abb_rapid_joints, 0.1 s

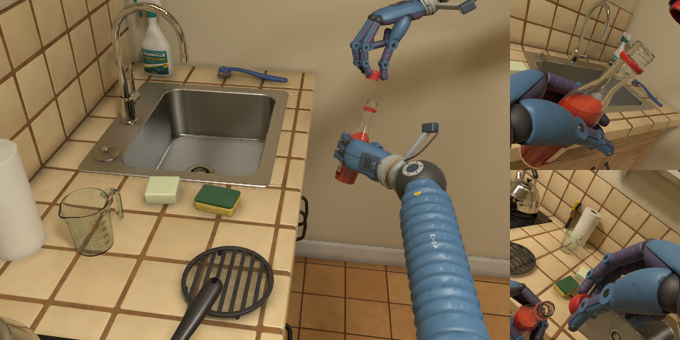R joints -12 106 25 115 -78 39 -155, 652 -441 326, 21 30 -93, 94 19 28, 24, tips 14 22 145, 24 60 142, 6 62 142, -10 36 57. L joints 79 8 -86 98 17 -36 135, 654 -411 166, -7 -92 -38, -99 12 -11, 8, tips 7 -32 146, 22 -59 138, 6 -52 140, -10 -64 138. Torso joints 386. Camera 754 532 747, 13 -81 -58, -99 -15 0
T_ROB_R: MoveAbsJ [-11.9,106.0,24.8,114.8,-77.9,38.5,-155.2], vmax, fine, tool0;
T_ROB_R: g_MoveTo 23.9;
T_ROB_R: Set_thumb [14.4,22.2,144.6];
T_ROB_R: Set_index [24.1,60.2,142.4];
T_ROB_R: Set_middle [6.3,61.9,142.2];
T_ROB_R: Set_ring [-9.6,35.9,57.4];
T_ROB_L: MoveAbsJ [78.9,8.2,-86.2,97.6,16.9,-36.1,134.8], vmax, fine, tool0;
T_ROB_L: g_MoveTo 8.0;
T_ROB_L: Set_thumb [7.0,-32.3,145.9];
T_ROB_L: Set_index [21.9,-59.1,138.0];
T_ROB_L: Set_middle [6.1,-51.5,139.9];
T_ROB_L: Set_ring [-9.7,-64.4,138.3];
Set_torso [385.7];

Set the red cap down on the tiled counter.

T_ROB_R: MoveAbsJ [-20.1,113.1,26.6,110.0,-74.5,34.1,-158.2], vmax, fine, tool0;
T_ROB_R: g_MoveTo 8.5;
T_ROB_R: Set_thumb [16.4,33.2,145.1];
T_ROB_R: Set_index [22.9,54.2,140.4];
T_ROB_R: Set_middle [6.3,56.9,140.5];
T_ROB_R: Set_ring [-9.1,35.3,57.8];
T_ROB_L: MoveAbsJ [73.2,8.4,-81.6,97.1,8.3,-40.4,140.0], vmax, fine, tool0;
T_ROB_L: g_MoveTo 0.0;
T_ROB_L: Set_thumb [10.1,-60.0,140.5];
T_ROB_L: Set_index [20.1,-44.8,133.9];
T_ROB_L: Set_middle [5.6,-41.3,135.7];
T_ROB_L: Set_ring [-10.3,-59.4,136.8];
